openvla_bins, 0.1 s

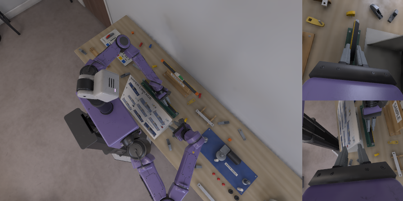R 135 153 1040, -42 -22 88, 75 -63 20, 32. L 124 20 1297, 44 69 58, -74 64 -20, 19. Base. Camera 2102, -1 -31 -95

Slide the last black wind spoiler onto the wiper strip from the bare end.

128 128 128 128 128 128 87 126 127 128 128 128 128 0 128 128 128
